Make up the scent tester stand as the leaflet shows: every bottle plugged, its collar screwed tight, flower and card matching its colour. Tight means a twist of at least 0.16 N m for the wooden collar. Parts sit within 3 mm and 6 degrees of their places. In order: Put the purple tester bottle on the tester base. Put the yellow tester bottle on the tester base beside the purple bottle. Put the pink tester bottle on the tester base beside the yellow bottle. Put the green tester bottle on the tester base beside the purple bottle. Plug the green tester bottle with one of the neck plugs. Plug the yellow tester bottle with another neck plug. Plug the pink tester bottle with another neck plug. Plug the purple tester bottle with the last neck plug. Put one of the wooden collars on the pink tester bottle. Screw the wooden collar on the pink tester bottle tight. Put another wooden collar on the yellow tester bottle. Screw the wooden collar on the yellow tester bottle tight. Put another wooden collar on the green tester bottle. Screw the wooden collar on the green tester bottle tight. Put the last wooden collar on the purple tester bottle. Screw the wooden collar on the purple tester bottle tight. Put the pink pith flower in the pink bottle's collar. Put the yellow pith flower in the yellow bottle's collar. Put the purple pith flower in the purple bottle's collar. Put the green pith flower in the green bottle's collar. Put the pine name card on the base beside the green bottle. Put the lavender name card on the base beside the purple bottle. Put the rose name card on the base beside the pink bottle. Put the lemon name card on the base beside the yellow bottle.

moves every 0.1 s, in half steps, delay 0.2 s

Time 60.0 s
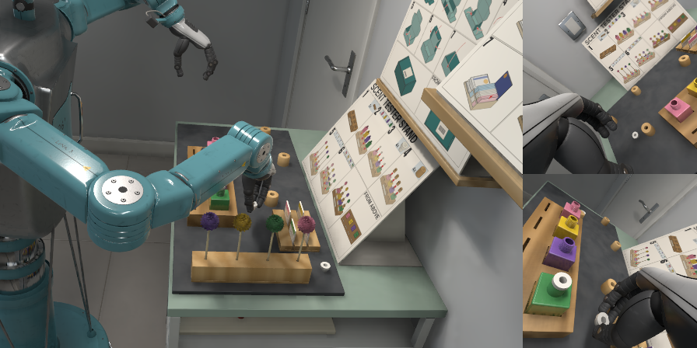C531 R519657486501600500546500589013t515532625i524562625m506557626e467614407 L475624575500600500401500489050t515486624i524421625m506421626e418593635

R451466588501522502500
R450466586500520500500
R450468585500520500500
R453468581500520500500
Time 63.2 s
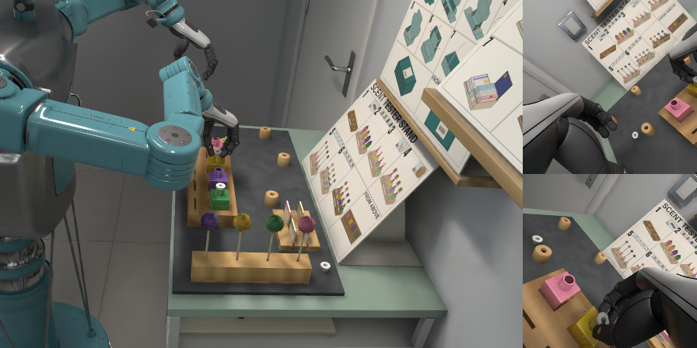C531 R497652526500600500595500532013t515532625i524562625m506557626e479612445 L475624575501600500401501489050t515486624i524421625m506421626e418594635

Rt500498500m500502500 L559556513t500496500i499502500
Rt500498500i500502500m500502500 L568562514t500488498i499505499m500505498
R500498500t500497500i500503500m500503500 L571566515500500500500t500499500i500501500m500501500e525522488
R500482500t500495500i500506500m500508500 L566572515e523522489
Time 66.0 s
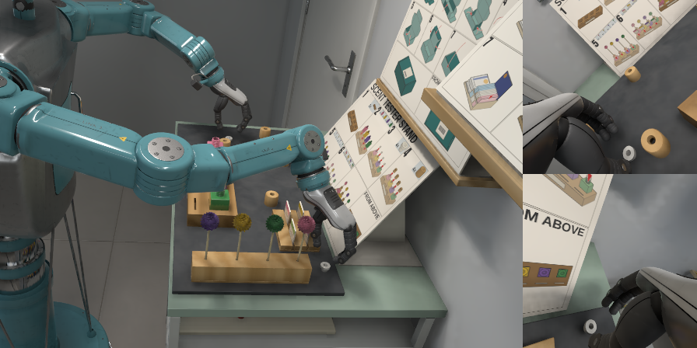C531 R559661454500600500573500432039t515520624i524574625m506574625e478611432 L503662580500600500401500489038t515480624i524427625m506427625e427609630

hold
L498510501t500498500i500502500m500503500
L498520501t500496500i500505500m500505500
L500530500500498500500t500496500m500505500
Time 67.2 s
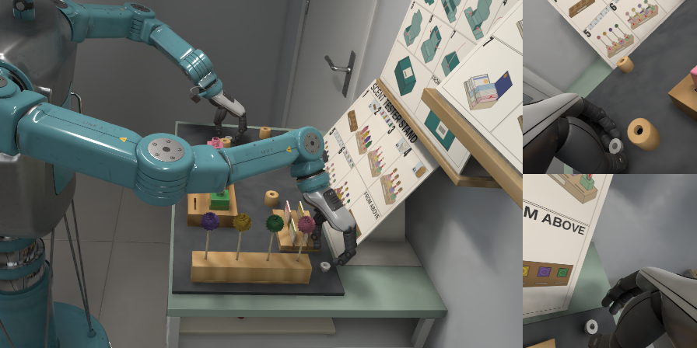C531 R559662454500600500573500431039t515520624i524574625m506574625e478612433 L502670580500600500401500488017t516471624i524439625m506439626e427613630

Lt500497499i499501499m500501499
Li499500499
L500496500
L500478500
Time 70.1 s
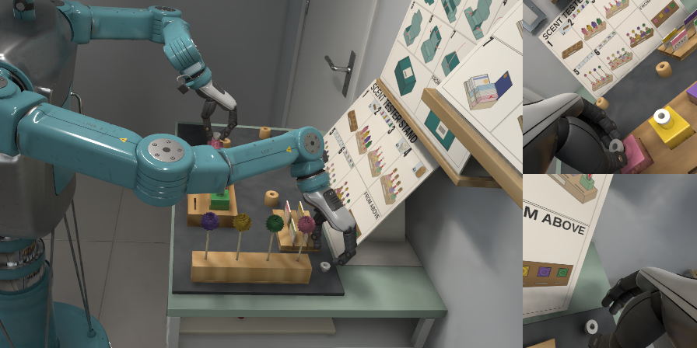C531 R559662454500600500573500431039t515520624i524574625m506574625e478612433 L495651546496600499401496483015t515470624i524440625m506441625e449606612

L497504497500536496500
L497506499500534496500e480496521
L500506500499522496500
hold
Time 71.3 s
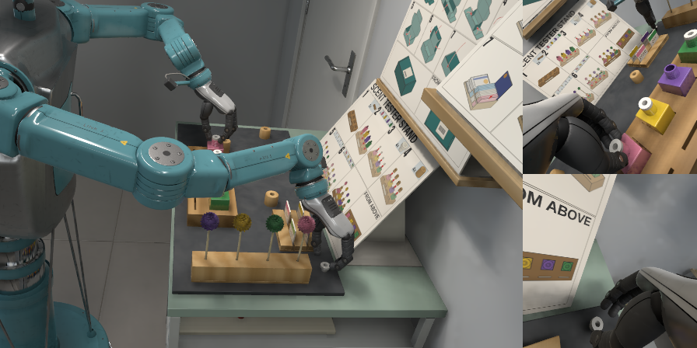C531 R559666454500600500573500431029t515525624i524569625m506568625e477614433 L495652545500600500402500518016t516471625i524439625m506440625e443607618

R500512500t500503500i500495500m500495500 L500482500t500508500i500491500m500490500
Rt500503500i500495500m500495500 L501466502t500512500i500486500m500485500
Rt500504500i500495500m500495500 L510468513500498500500t500512500i500486500m500485500
Rt500504500i500495500m500495500 L520480529500496500500
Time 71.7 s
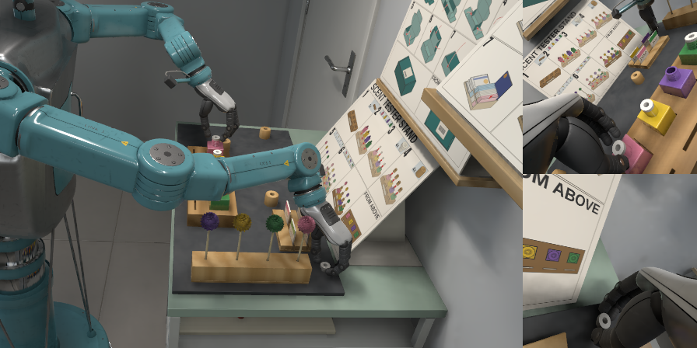C531 R559670454500600500573500431020t516528624i524563625m506562625e477615434 L495650545500600500402500518029t515476625i524432625m506433625e443606618

Rt500504500i500495500m500495500 L533500549500492500500i500496500
Rt500501500i499499500m500499500 L544514567500488500500
Rt500502499i499500499m500500499 L551522579500486500500i500499500
R500498500 L554524582500486500500
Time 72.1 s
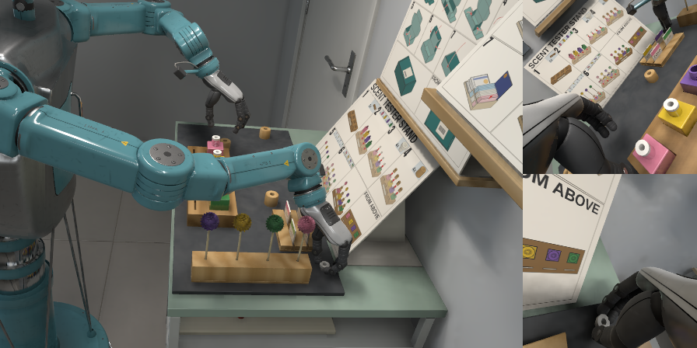C531 R559670454500600500573500431014t516530625i524558626m507558626e477615434 L500647553500600500401500514051t515486625i524421625m506420625e441604621

R498480501 L555526584500486500500
R497458503500498500500 L557526583502486499500e488502509
R486438514500494500500 L555524586501484497500
R470428527500488500500 L555524584501484497500
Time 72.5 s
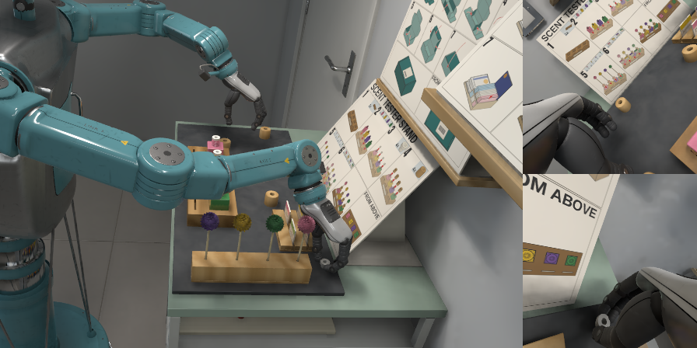C531 R559667454500600500573500431015t516530624i524560625m507559625e477614433 L512653571499600500400499503052t515487625i524420625m506420625e437607624

R449440544500482500500 L553524580500486500500
R431460560501476502500 L548520571500488500500
R421476568499472503500 L537516556501490497500
R418480571501470502500e494496481 L526512539501492497500
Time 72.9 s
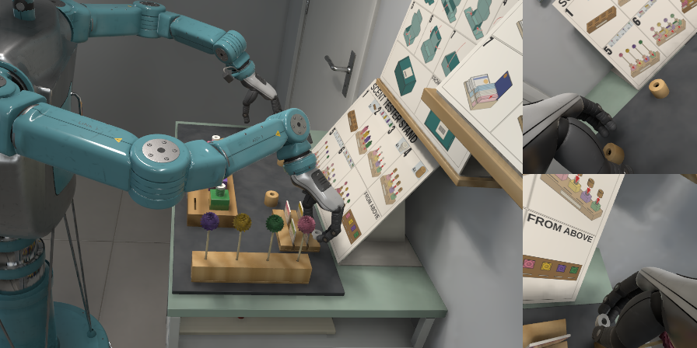C531 R551654462501600500580499440015t516530624i524560625m507559625e477610427 L524658588499600500400499492052t515487625i524420625m506420625e437608624

R418482571501470502500e498494490 L514506520
R418482571501472502500e501496502
R419484573501472502500e504496509
R419482573501470502500
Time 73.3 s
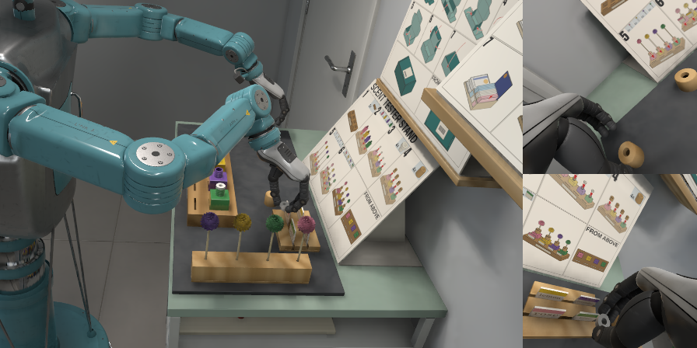C531 R534650477501600500591499458015t516530624i524560625m507559625e476609423 L529660595500600500401500488052t515487625i524420625m506420625e438609623

R419484573499470503500
R419482573499470503500
R420482570501472502500
R423482567501472502500e509478533
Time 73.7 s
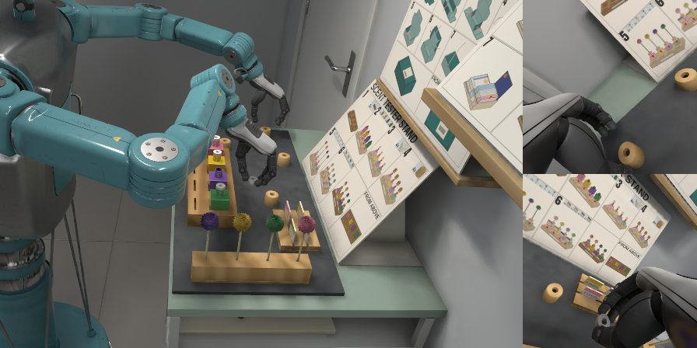C531 R516646493500600500598500479015t516530624i524560625m507559625e477608426 L529660595500600500401500488052t515487625i524420625m506420625e438609623

R435490558500476500500e508468531
R450500543500482500500e505480528
R472516526501490502500
R487528511501496502500
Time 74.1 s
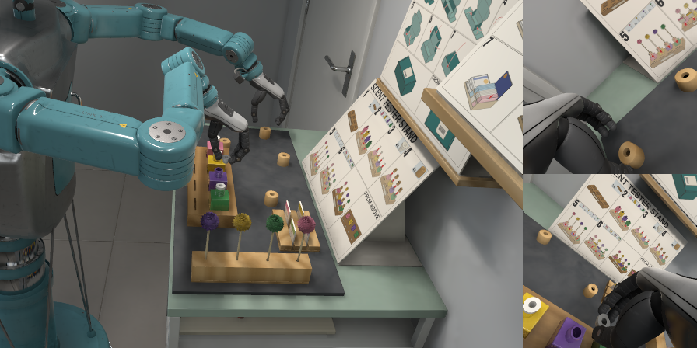C531 R502643506501600500600499497015t516530624i524560625m507559625e478604433 L529660595500600500401500488052t515487625i524420625m506420625e438609623

R497522503
R500508500
hold
hold
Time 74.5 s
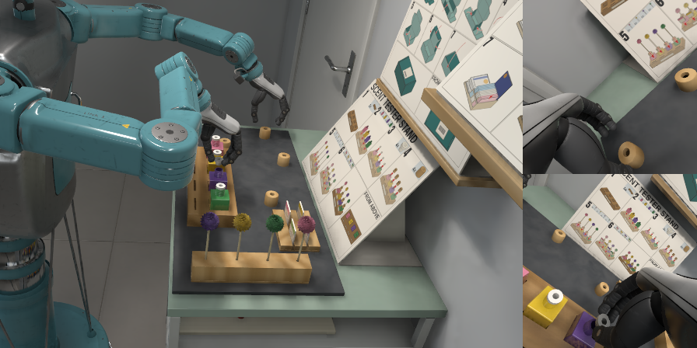C531 R499647509500600500600500501015t516530624i524560625m507559625e479606436 L529660595500600500401500488052t515487625i524420625m506420625e438609623

R500506500503500503500
R501514502504500505500
R502514499504500505500
R506510498
R505508496500506500500
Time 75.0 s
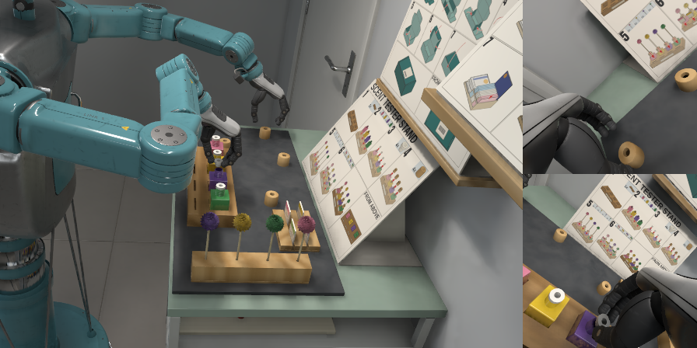C531 R499648509498600502600502501015t516530624i524560625m507559625e478607435 L529660595500600500401500488052t515487625i524420625m506420625e438609623

R503506497500512500500
R504506499500518500500
R504506499499526498500e504488520
R500506500497532499500e507468528
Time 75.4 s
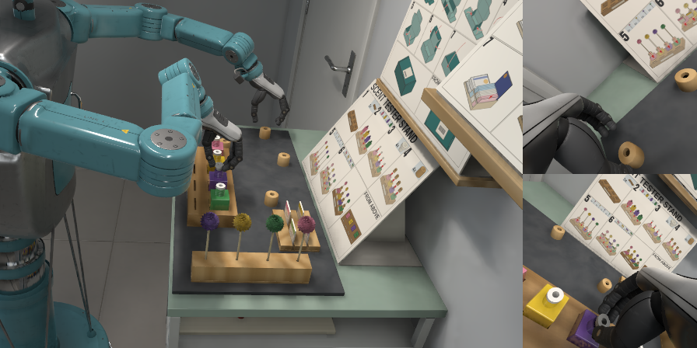C531 R500650508497600503600503496015t516530624i524560625m507559625e478609435 L529660595500600500401500488052t515487625i524420625m506420625e438609623

R496502501497536497500e507458538
R496504501495536498500e504458542
R498506501495534498500e501462540
R500504500497522499500
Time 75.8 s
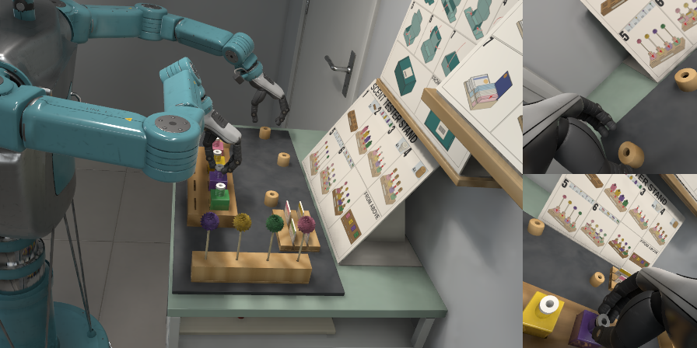C531 R500651508499600502597502474015t516530624i524560625m507559625e479604441 L529660595500600500401500488052t515487625i524420625m506420625e438609623

hold
hold
R500500500500500500500
Rt499502500 L500502500t500497500i500503500m500503500
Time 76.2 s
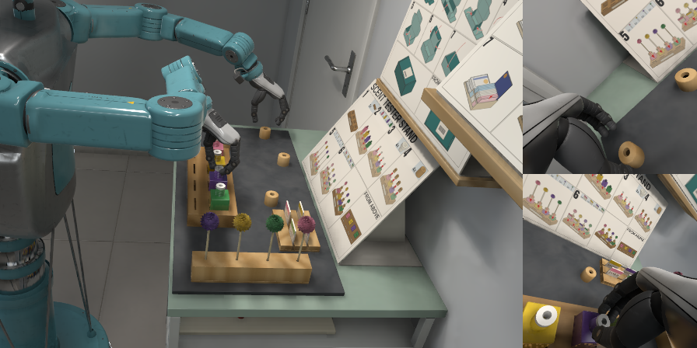C531 R500652508500600500591500458015t516530624i524560625m507559625e480599446 L529660595500600500401500488052t515487625i524420625m506420625e438609623

Rt500501500e500488500 L500510500t500494500i500505500m500505500
R500502500t500499500i500501500m500501500 L500522500i500505500m500505500
Rt500499500i500502500m500502500 L498530501t500495500i500505500m500505500
Rt500498500i500503500m500503500 L498534501t500495500i500505500m500505500
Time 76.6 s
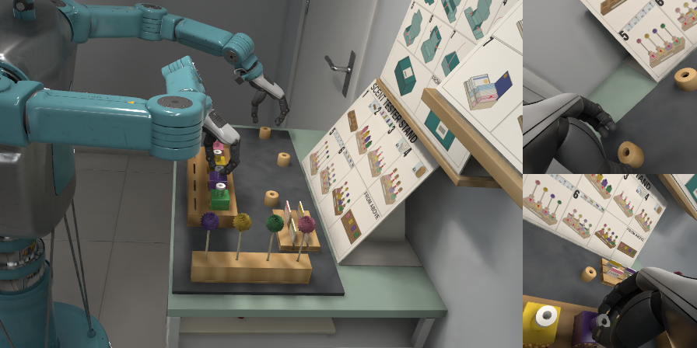C531 R500652508500600500591500458015t515529624i524560625m507559625e480598446 L529661595500600500401500488047t515484625i524423626m506423625e438609623

Rt500497500i500503500m500503500 L500530500i500505500m500505500
R500496500t500494500i500507500m500507500e499488498 L500524500t500495500i500506500m500505500
R500482500t500489500i500512500m500513500e498468501 L500512500t500495500i500506500m500505500
R499464496500498500500t500487500i500515500m500516500e496452495 Lt500495500i500506500m500505500
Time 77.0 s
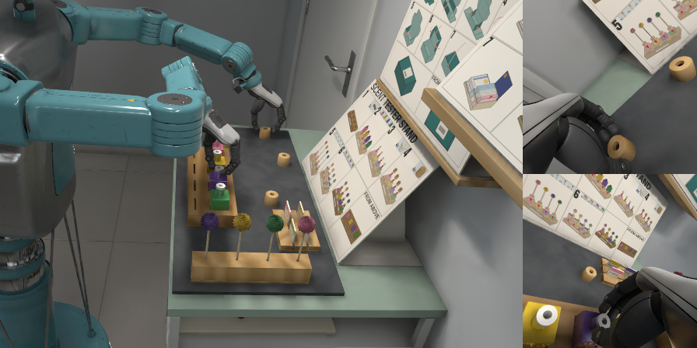C531 R500653508500600500591500459020t515527624i524562625m507562625e480598446 L528667595500600500401500488034t515478625i524429626m506429625e438612623

R496456484500492500500t500491500e492438480 Lt500495500i500506500m500505500
R493454466500486500500t500496500e487428456 Lt500497499i500502499m500501499
R486456443500478500500e483444425 Lt500491498i499503499m500502499
R481458426500472500500e479468399 Lt501486496i499505498m500504498
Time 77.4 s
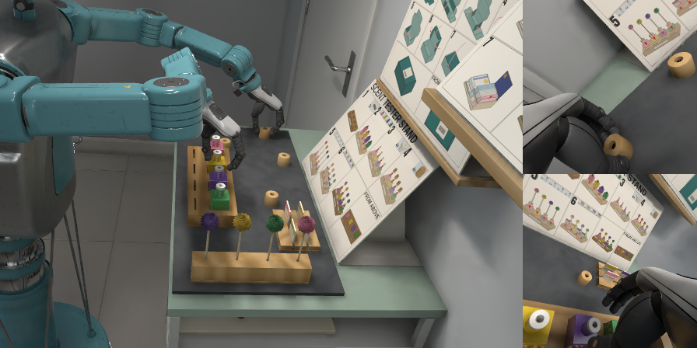C531 R499646507500600500592500461047t515515624i524577625m507577625e479588444 L529669595500600500401500488026t515475625i524434626m506434626e438613622

R478458418501468502500e472480386 Lt501486496i499507498m500506498
R478460416499466503500e459486381 L500498500t502486497i499508498m500507498
R478458416498464501500e448494379 L500480500500498500500e501488502
R478458416498464501500e439510380 L496466495500494500500e501476504
